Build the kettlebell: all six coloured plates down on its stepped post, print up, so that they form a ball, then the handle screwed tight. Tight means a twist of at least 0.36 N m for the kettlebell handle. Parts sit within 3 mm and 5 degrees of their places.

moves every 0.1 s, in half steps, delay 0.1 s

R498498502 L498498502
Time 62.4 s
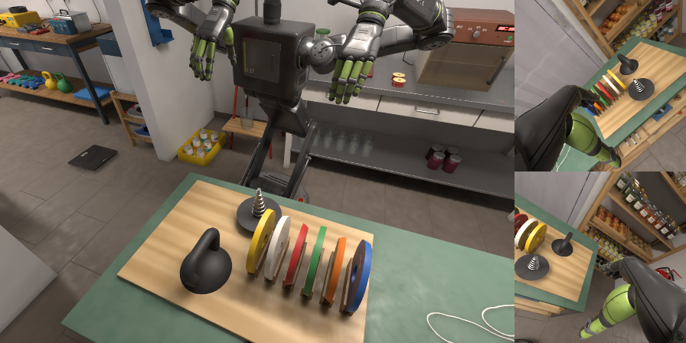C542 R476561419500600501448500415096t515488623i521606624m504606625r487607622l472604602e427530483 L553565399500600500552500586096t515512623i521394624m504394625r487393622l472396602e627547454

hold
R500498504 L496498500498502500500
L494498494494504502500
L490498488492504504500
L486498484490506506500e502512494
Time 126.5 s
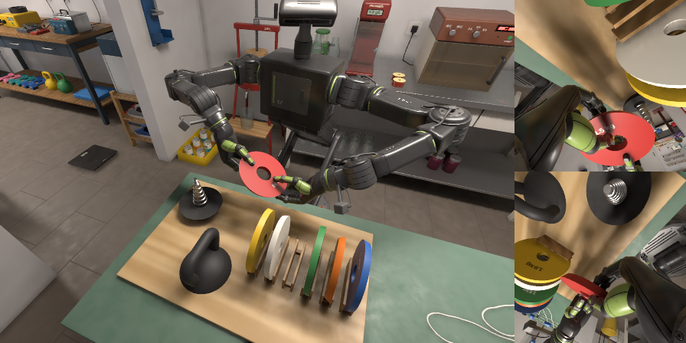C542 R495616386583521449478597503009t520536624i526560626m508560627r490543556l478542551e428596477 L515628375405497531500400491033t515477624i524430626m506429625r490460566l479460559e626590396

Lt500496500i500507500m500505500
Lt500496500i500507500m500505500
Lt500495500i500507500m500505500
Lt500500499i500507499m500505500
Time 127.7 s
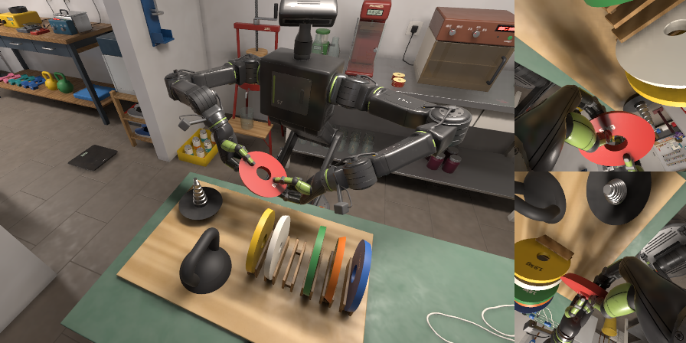C542 R495616386583521449478597503009t520536624i526560626m508560627r490543556l478542551e428596477 L515628375405497531500400491015t515474625i524444625m506446626r490460566l479460559e626590396

Lt504462484i496517493m499515490
Lt504463483i496518492m499517489r500500497l501500497
R498488506498504496500 L502488506498494494500t505463483i496520491m501519489r500500497
R496486506500510496500m497477488 L504474506494486488500r500500497l501499498
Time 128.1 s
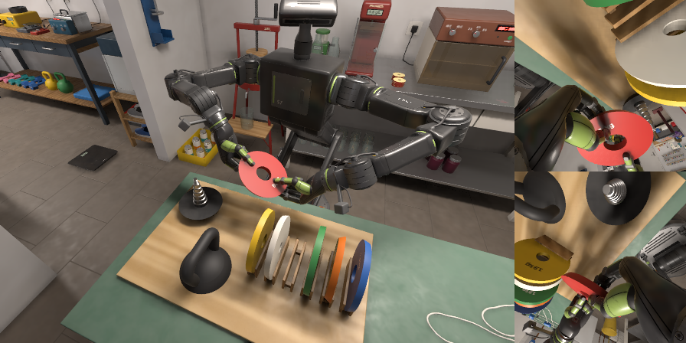C542 R495617386583521449478597504009t521536624i526561627m508560627r490543556l478542551e428596477 L515627375405497530500400491010t514470624i520444625m503446625r490460563l479460557e626590397

R484482510504516496500 L492458510490480480500t504464484r500500497l500500498
R468482516506520496500 L476444514488474476500t503464483m500518489r500500497l500500498
R444486516506518496500 L454444518488474478500
R428490512506514498500t505533482 L436456518490478482500m499517490r500499498l500499498e438422492
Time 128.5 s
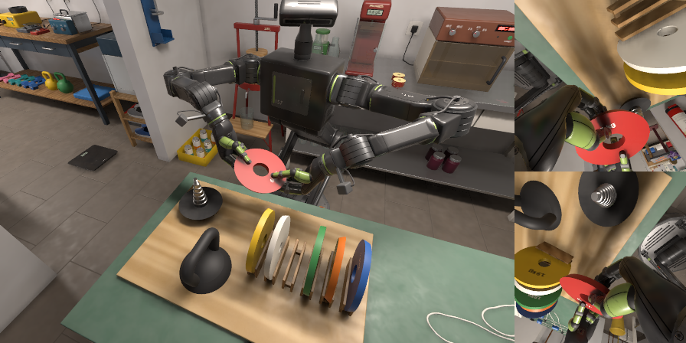C542 R491614387577521440480598510007t522538623i526561627m508560627r490543556l478542551e425594482 L512619376402513514487401496009t516469624i526445626m505447625r491460559l479460554e623579397

R418496508504512498500 L426472516494484488500
R418500504504508498500 L424484510496488492500
R418502502502506500500 L424492506496492496500t501464484m498516491r499499499l500499498
R418500500502504500500 L424496504496494498500
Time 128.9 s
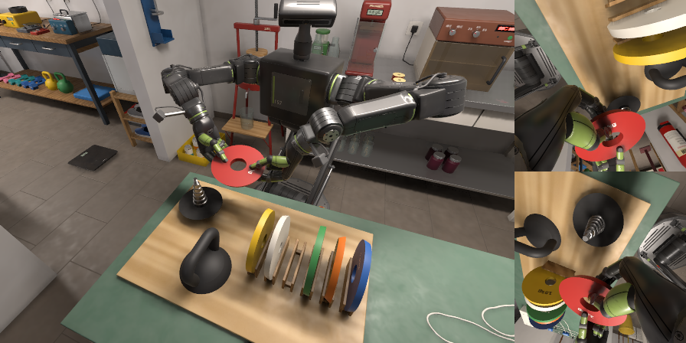C542 R473614388573522436483597514007t523539623i525561627m508559627r490543556l478542551e422595487 L495616378403522503478403498008t518469624i526445626m507447624r491459558l479459552e606566395

R418502498502504500500t502532483i494473487 L424496504498494498500
R418502494502506500500 L424498502498494496500i493521490m500516491r500499499
R424502494 L430500500498494496500
R434500494502504500500t501532483i496474488 L438500500496496498500t500465484i494522489r500499499e428488504
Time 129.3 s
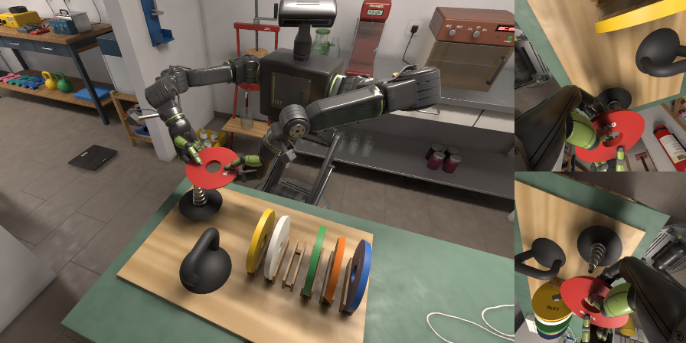C542 R456616386571523434483597516006t523538623i523561627m507558627r490543556l478542551e421597489 L478617378403525499475403499008t517469624i524444626m505447625r490458556l478458551e587563394

R450498496502504500500 L454498498498496500500
R466494496500504500500 L470496498
R482494498 L488496500500498500500
L500494502t498466484m499515492r500499500
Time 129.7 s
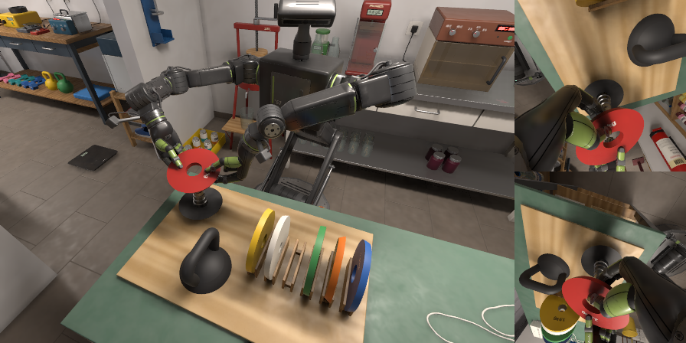C542 R445617385571523433484597517006t523538623i525561627m507558626r490543556l478542551e422597488 L468617377404526496474404499008t518468624i523444626m506447625r490458556l478458551e578562394

Rt499533483m497480490
hold
R502494502
R502500502494502502500 L508500502494500502500t498466484i496523488m501516490
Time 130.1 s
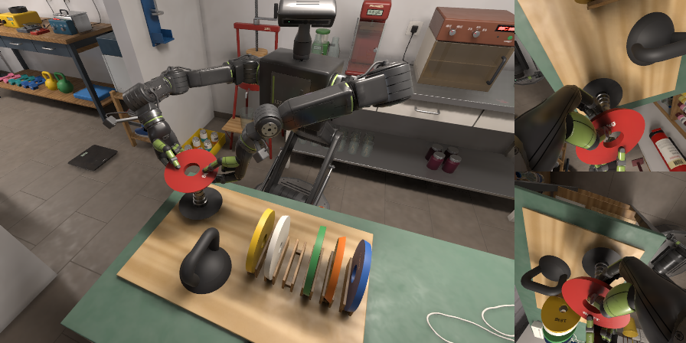C542 R445617385571523433484597517007t523538624i525560626m510558627r490543556l478542551e422597488 L468617377404527496473404499008t517468624i523444626m504447625r490457556l478458551e578561394

R504510502484502504500 L510508502484502504500
R506522504480502504500 L510520502480502504500
R504532504482502502500 L508530502482500502500e492500500
R504540502488502502500 L508538502488500502500e494518490
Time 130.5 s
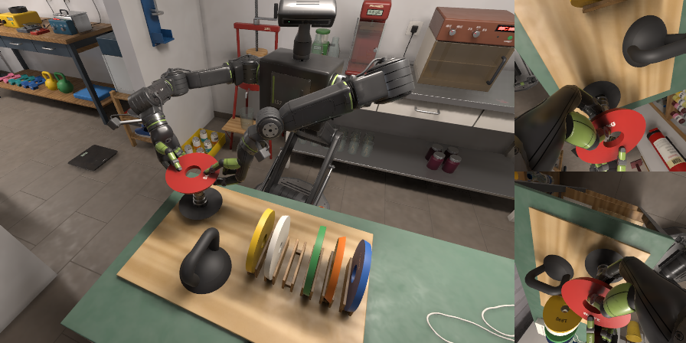C542 R446621385570518431482598507007t523538624i525560626m510558627r490543556l478542551e419602493 L468621377403525494475404509008t516468624i522444626m505447625r490457556l478458551e577559396

R504542500 L508542500e498530484
R504542500 L508542502t497466485e498540480
R504540500t498533482i495476489 L506540502e500542480
R504540502 L506540502e500544480
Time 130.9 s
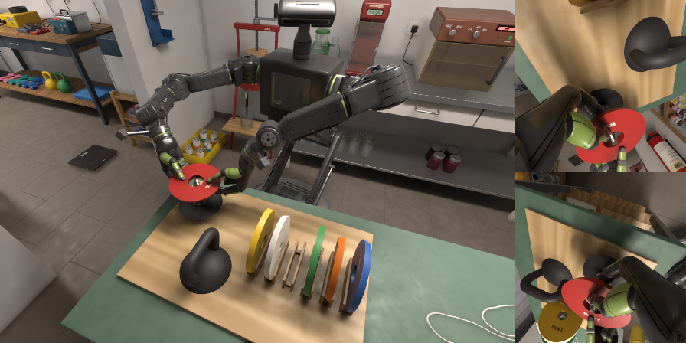C542 R446631384570516430481598503007t523538624i524560626m510558627r490543556l478542551e419608494 L468631377403524493475404513008t516468624i522444626m505447625r490457556l478458551e576566392

R504538502500502500500 L506540502e500548480
R506530500 L506532502
R506522500 L506524502
R504508502 L504510502t496466484m500515491
